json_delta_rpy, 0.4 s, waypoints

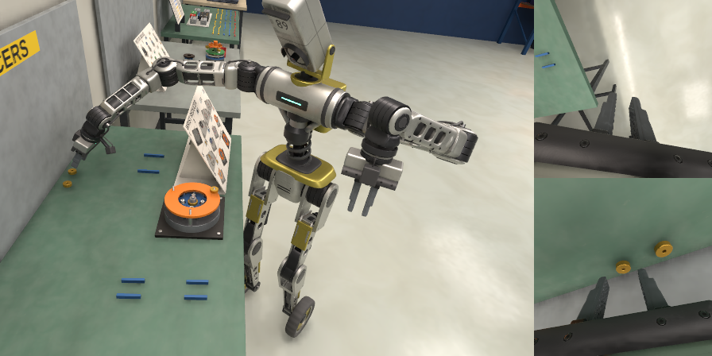R 525 -583 66, 23 -41 -88, 87 49 0, 44. L 431 384 353, 12 3 -99, -24 97 0, 20. Base. Camera 1076 531 824, -71 -42 -56, -58 81 12

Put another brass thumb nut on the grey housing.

{"right": {"position": {"x": 15.7, "y": -29.6, "z": -48.6}, "rotation": {"roll": -0.3, "pitch": -0.4, "yaw": 2.1}}, "left": {"position": {"x": -0.1, "y": -0.2, "z": 0.0}}, "base": {"forward": -0.2, "left": 0.0, "turn_left": 0.0}}
